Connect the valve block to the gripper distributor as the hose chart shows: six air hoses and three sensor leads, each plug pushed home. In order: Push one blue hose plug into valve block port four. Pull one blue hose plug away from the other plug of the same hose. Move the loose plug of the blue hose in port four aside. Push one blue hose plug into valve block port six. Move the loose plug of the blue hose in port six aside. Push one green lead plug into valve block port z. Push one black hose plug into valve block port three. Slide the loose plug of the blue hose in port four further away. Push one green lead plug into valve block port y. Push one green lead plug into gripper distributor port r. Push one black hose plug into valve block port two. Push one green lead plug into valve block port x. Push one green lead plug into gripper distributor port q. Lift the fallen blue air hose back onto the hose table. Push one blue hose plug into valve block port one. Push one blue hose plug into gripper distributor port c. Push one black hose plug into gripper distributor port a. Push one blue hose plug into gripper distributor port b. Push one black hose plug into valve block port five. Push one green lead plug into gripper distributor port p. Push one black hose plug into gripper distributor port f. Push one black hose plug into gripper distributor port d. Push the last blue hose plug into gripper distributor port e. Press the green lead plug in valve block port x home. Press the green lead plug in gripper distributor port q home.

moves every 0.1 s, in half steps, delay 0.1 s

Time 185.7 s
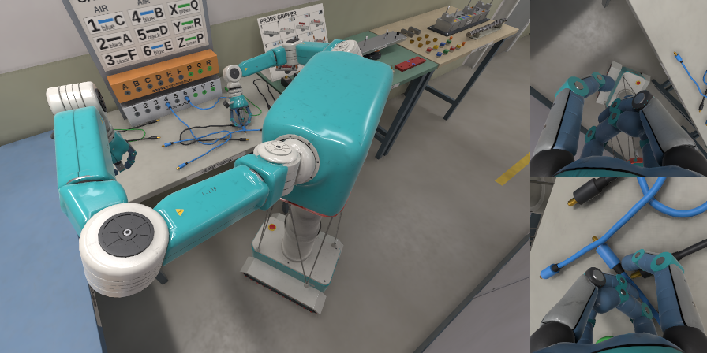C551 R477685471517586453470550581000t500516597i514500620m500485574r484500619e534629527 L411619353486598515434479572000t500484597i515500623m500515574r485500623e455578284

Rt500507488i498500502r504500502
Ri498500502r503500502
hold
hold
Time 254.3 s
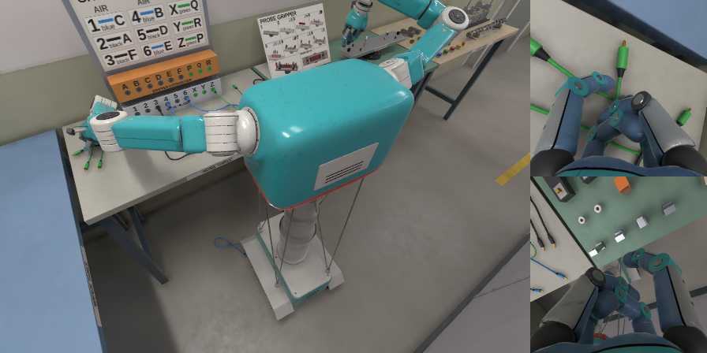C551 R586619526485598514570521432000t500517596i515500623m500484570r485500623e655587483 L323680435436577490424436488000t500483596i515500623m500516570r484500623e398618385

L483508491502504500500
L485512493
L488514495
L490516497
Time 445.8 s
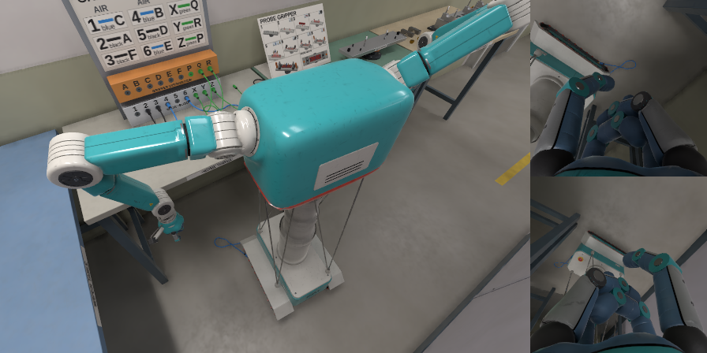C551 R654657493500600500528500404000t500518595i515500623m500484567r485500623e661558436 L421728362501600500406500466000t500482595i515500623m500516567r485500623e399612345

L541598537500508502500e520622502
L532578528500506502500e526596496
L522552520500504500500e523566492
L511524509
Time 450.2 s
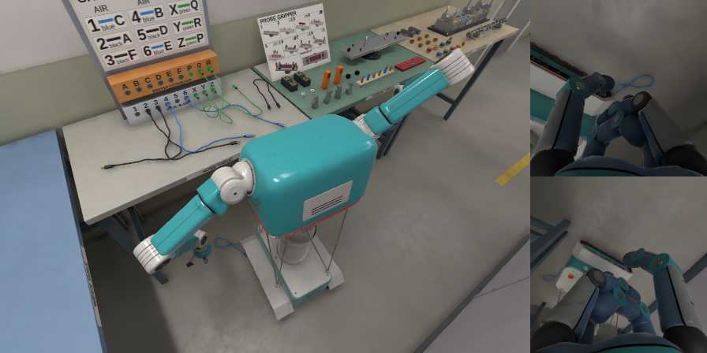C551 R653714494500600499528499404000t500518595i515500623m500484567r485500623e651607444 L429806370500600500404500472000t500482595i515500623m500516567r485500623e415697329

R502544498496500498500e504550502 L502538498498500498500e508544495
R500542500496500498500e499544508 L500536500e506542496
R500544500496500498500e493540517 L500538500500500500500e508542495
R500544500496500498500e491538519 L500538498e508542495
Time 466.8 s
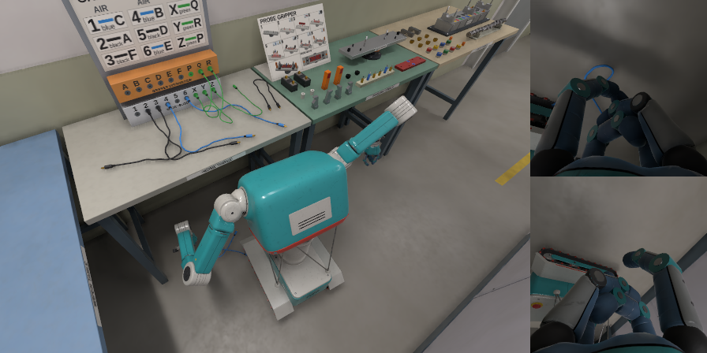C551 R654772493513596475526472408000t500518595i515500623m500484567r485500623e641660465 L401843398500600500401500489000t500482595i509500618m500516567r501500614e431769338

L565520427r510500491
L567520429i487500491
L565520429500500502500
L561518433r510500491
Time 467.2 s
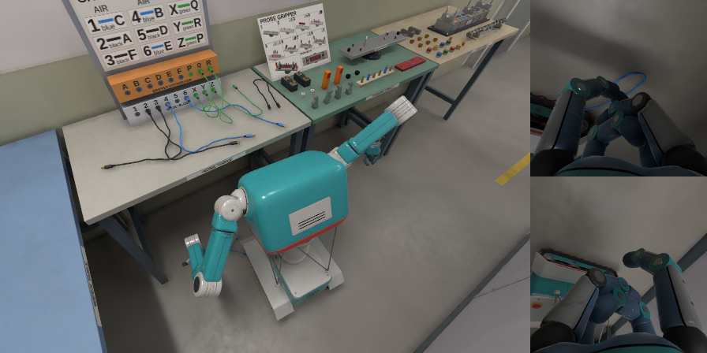C551 R654772493513596475526472408000t500518595i515500623m500484567r485500623e641660465 L417848380499600500401499489000t500482595i508500618m500516567r500500614e448762323

L548514446i487500491
L533510463
L519504481
Li487500491
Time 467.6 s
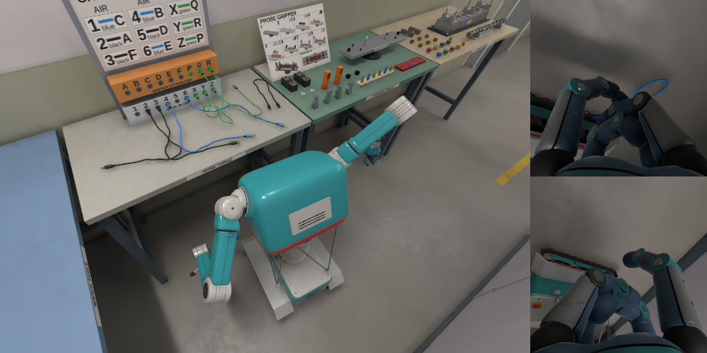C551 R654772493513596475526472408000t500518595i515500623m500484567r485500623e641660465 L425851371499600500401499489000t500482595i508500618m500516567r500500614e456758319

hold
L500498500
Li503500503r499500503
Li510500505r486500508
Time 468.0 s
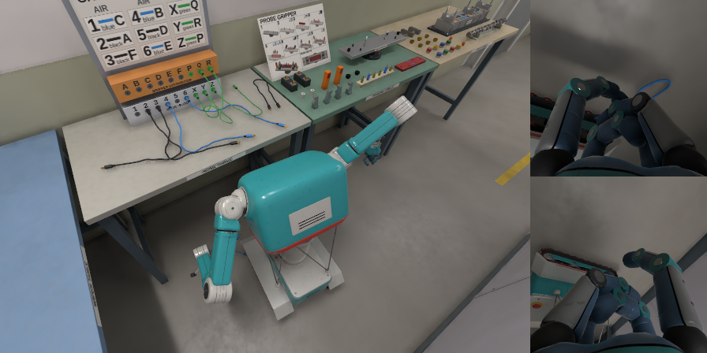C551 R654772493513596475526472408000t500518595i515500623m500484567r485500623e641660465 L425851371499600500401499489000t500482595i508500618m500516567r500500614e456758319

Lr486500508
Lr487500506
Lr490500503
hold
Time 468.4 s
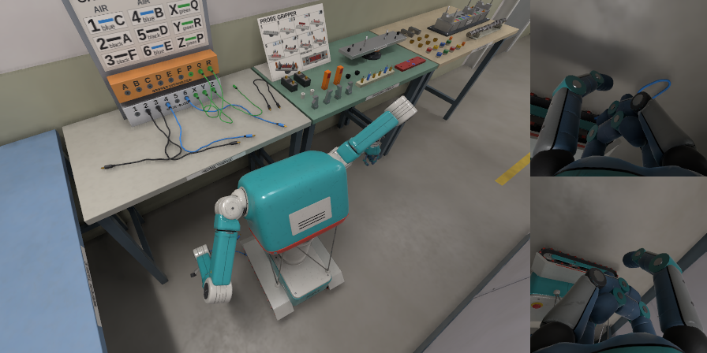C551 R654772493513596475526472408000t500518595i515500623m500484567r485500623e641660465 L425851371499600500401499489000t500482595i517500623m500516567r485500622e456758319

hold
hold
hold
hold
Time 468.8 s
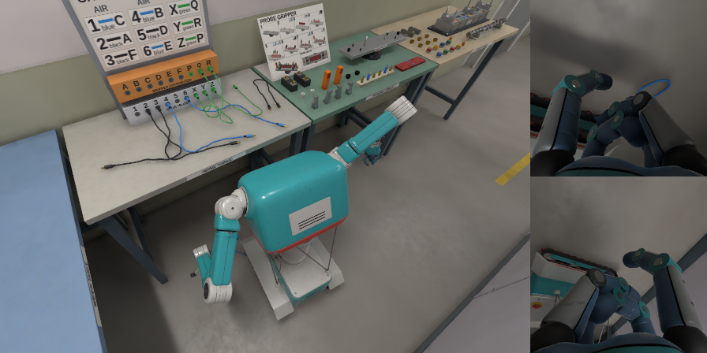C551 R654772493513596475526472408000t500518595i515500623m500484567r485500623e641660465 L425851371499600500401499489000t500482595i518500623m500516567r482500623e456758319

L499498518500512500500
L497498538500526500500
L495496561502540500500
L496494579502552498500
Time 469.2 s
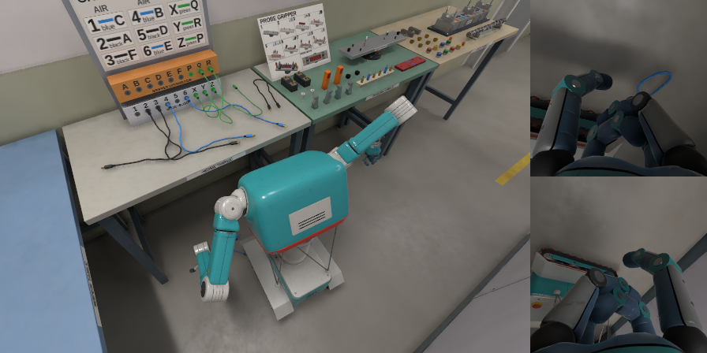C551 R654772493513596475526472408000t500518595i515500623m500484567r485500623e641660465 L425851377499600500400499502000t500482595i518500623m500516567r481500623e453760320

L495494589500558500500
L495496589500558500500
L495496589500558500500
L495496589500560500500
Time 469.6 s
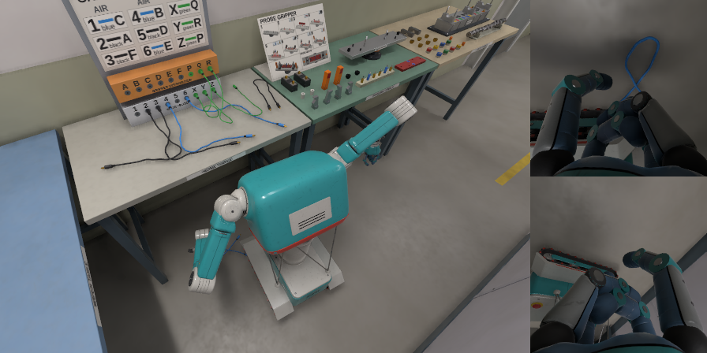C551 R654772493513596475526472408000t500518595i515500623m500484566r485500623e641660465 L424850399500600500413500549000t500482595i518500623m500516567r481500623e435767333

L501498586500560498500
L510502581500558498500
L520508577500558498500
L528512570500560498500
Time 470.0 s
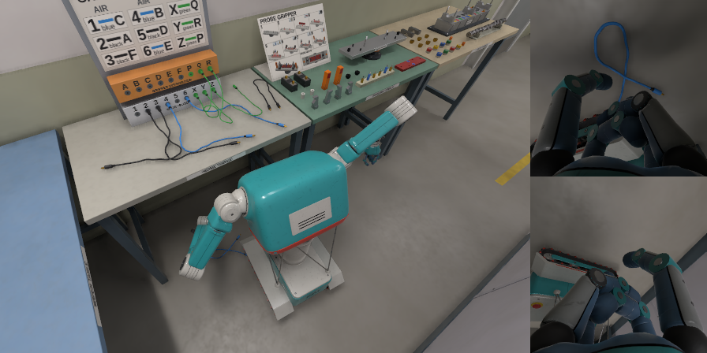C551 R654772493513596475526472408000t500518595i515500623m500484567r485500623e641660465 L425851415501600500439501579000t500482595i518500623m500516567r481500623e425772345

L539518565498560498500
L547522561496558498500
L553524558496558498500
L556526556496558498500
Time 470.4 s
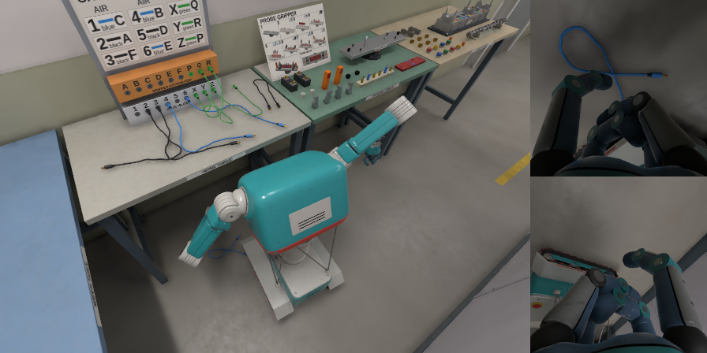C551 R654772493513596475526472408000t500518595i515500623m500484567r485500623e641660465 L435857430501600496485504599000t500482595i518500623m500516567r481500623e421779366

L558530554496558500500
L556534552498556500500
L553540542498548500500
L548546528498538500500
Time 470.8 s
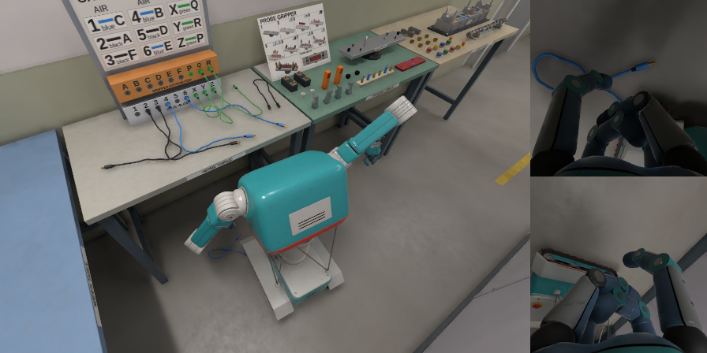C551 R654772493513596475526472408000t500518595i515500623m500484567r485500623e641660465 L446864440499600493522507597000t500482595i518500623m500516567r481500623e423783379

L541550513498524500500
L532554502500512500500
L526554494
L521550492
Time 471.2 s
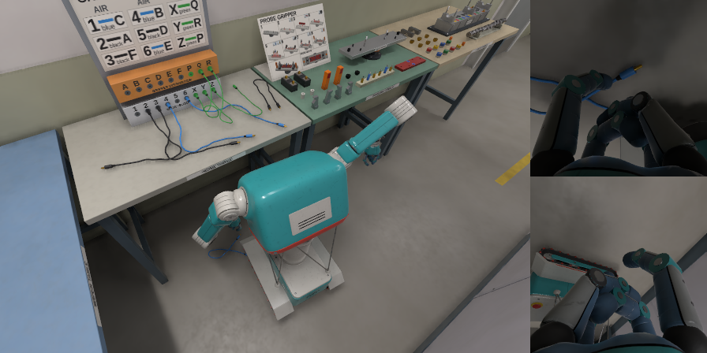C551 R654772493513596475526472408000t500518595i515500623m500484567r485500623e641660465 L454876443497600492537509592000t500482595i518500623m500516567r481500623e429788389

L515538493e515504517
L512524495e505500518
L506510498
L502502498500500500500
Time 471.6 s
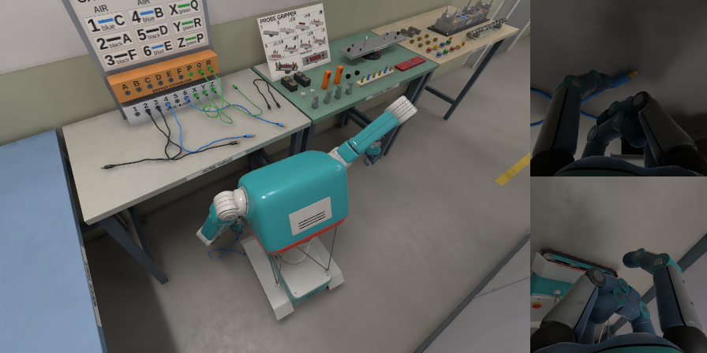C551 R654772493513596475526472408000t500518595i515500623m500484566r485500623e641660465 L457884441497600492537508593000t500482595i518500623m500516567r481500623e433789392

hold
hold
L504506494496506502500
L505516488490510505500e506500526
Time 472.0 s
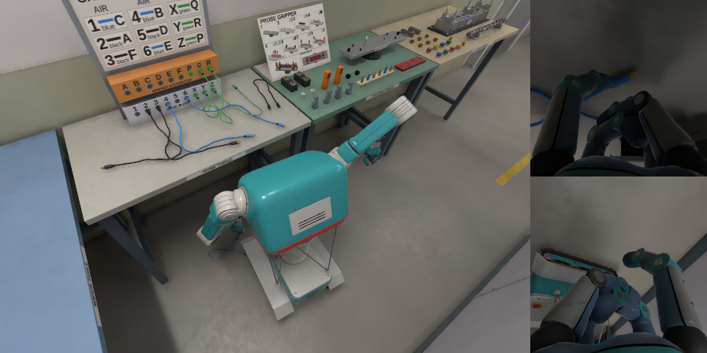C551 R654772493513596475526472408000t500518595i515500623m500484567r485500623e641660466 L457885441497600491538510592000t500482595i518500623m500516567r481500623e434789393

L507524485490512507500e507500538
L505528488490512507500e511500537
L503526492e514500531
L500522498e512500523
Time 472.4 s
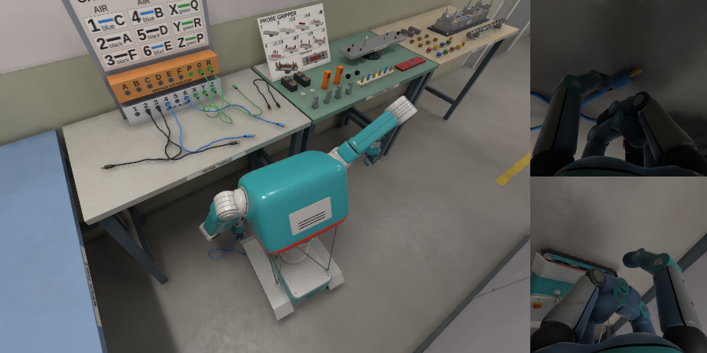C551 R654772493513596475526472408000t500518595i515500623m500484567r485500623e641660466 L458890438492599485545517588000t500482595i518500623m500516567r481500623e436789399

L500512500500500500500
hold
hold
hold
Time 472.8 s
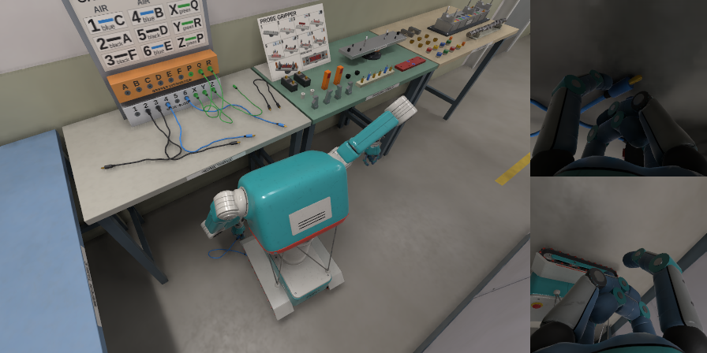C551 R654772493513596475526472408000t500518595i515500623m500484567r485500623e641660466 L458893438492598485545517588000t500482595i518500623m500516567r481500623e437789402

hold
L500502498
L500508500
L500510500
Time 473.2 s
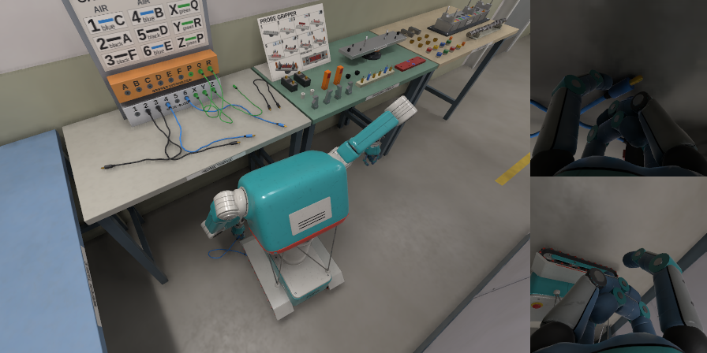C551 R654772493513596475526472408000t500518595i515500623m500484567r485500623e641660466 L458894438492598485545517588000t500482595i518500623m500516567r481500623e437789402

L500508500
L500508500
L500498500
Li501500501
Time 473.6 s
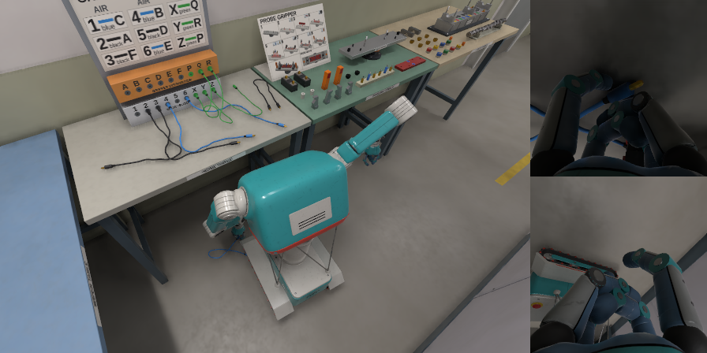C551 R654772493513596475526472408000t500518595i515500623m500484566r485500623e641660466 L458895438492598484545518588000t500482595i518500622m500516567r481500623e439790403

Lr501500501
Li501500501
Lr501500501
Li501500501r500500501
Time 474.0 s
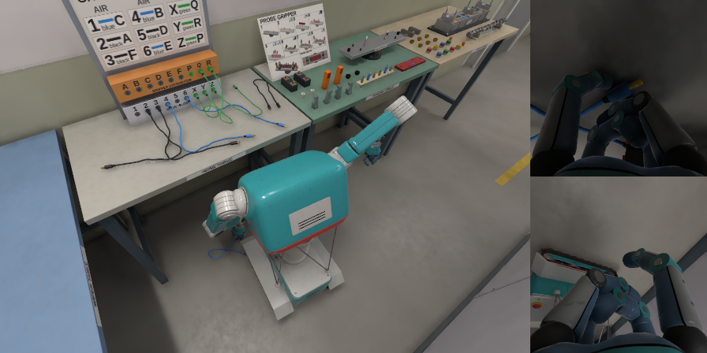C551 R654772493513596475526472408000t500518595i515500623m500484567r485500623e641660466 L458895438492598485545517588000t500482595i518500623m500516567r482500623e439790403

hold
Li501500501r499500500
Lr498500500
hold
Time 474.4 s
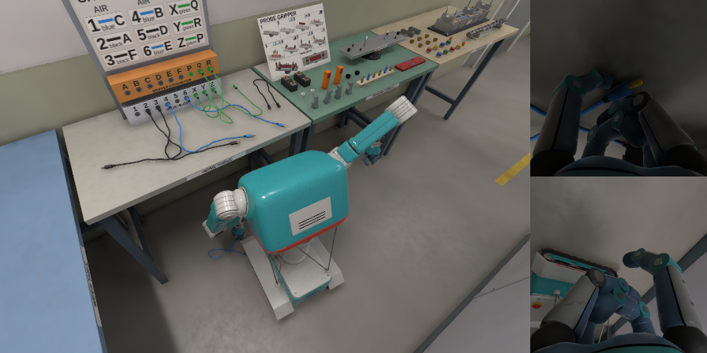C551 R654772493513596475526472408000t500518595i515500623m500484567r485500623e641660466 L458895438492598485545517588000t500482595i518500623m500516567r482500624e439790403

Li500500499r499500499
Li501500499
Li502500499
Li496500500r505500500
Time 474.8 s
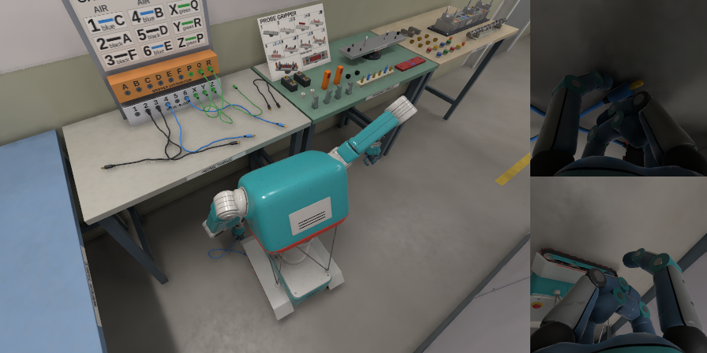C551 R654772493513596475526472408000t500518595i515500623m500484567r485500623e641660466 L458895438492598485545517588000t500482595i518500622m500516567r481500622e439790403

Li493500500r507500500
hold
Li492500500r507500500
Li490500498r507500500
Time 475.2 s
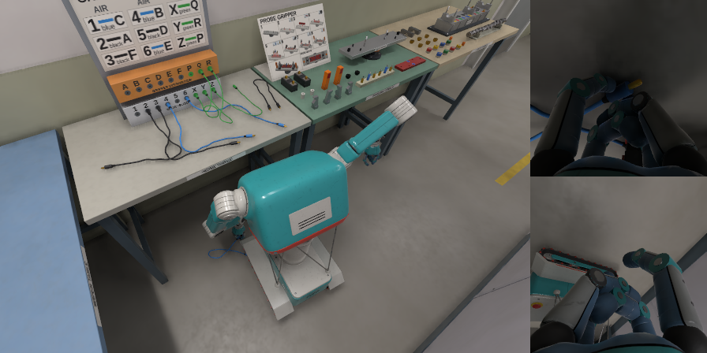C551 R654772493513596475526472408000t500518595i515500623m500484567r485500623e641660466 L458895438492598485545517588000t500482595i512500623m500516567r487500623e439790403

Li489500496r507500500
Li488500494r509500498
Lr509500497
hold
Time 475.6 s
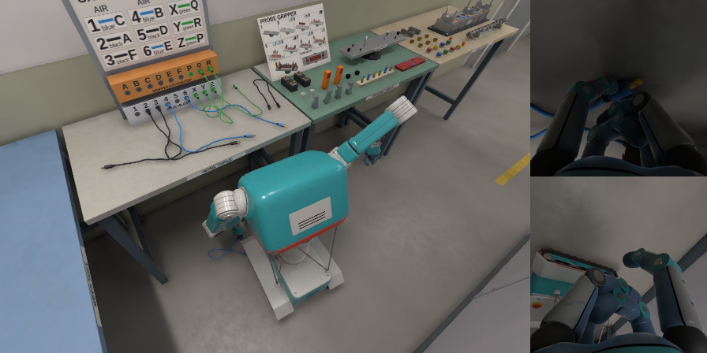C551 R654772493513596475526472408000t500518595i515500623m500484566r485500623e641660466 L458895438492598485545517588000t500482595i510500623m500516567r487500625e439790403

hold
Li485500491r514500493
Lr515500492
hold
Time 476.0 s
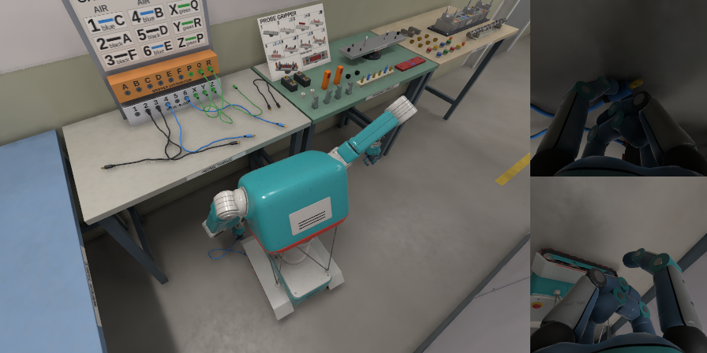C551 R654772493513596475526472408000t500518595i515500623m500484567r485500623e641660466 L458895438492598485545517588000t500482595i509500623m500516567r487500625e439790403

Li486500492
hold
hold
hold
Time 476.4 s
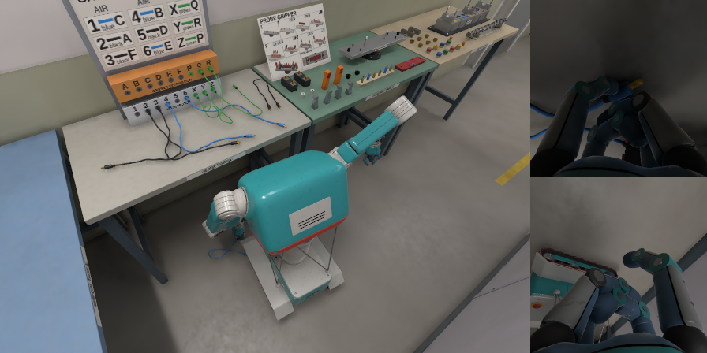C551 R654772493513596475526472408000t500518595i515500623m500484567r485500623e641660466 L458895438492598485545517588000t500482595i509500623m500516567r487500625e439790403

hold
hold
L498496500
L496488502
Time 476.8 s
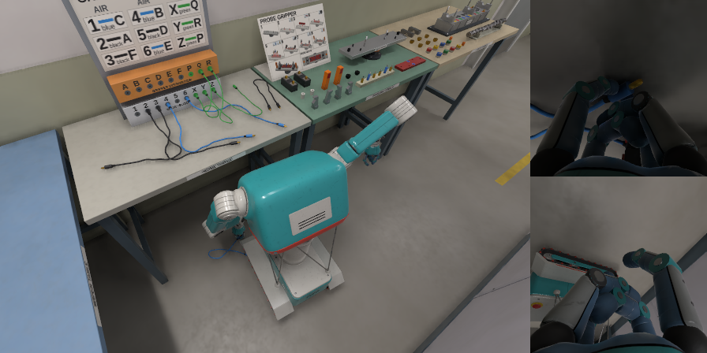C551 R654772493513596475526472408000t500518595i515500623m500484567r485500623e641660466 L458895438492598485545517588000t500482595i509500623m500516567r487500625e439790403

L492476505500496500500
L486464505502490500500
L476454506504482498500
L468448506506474498500
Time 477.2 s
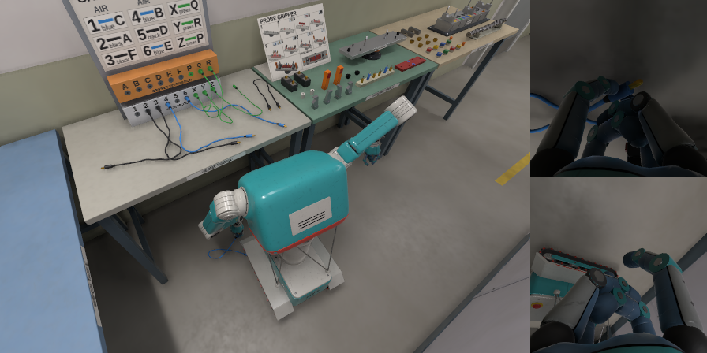C551 R654772493513596475526472408000t500518595i515500623m500484567r485500623e641660466 L455888439494599486538516591000t500482595i509500623m500516567r487500625e432788399

L460444505506464498500
L456442503508458497500
L458448497508452499500
L463456491508446499500
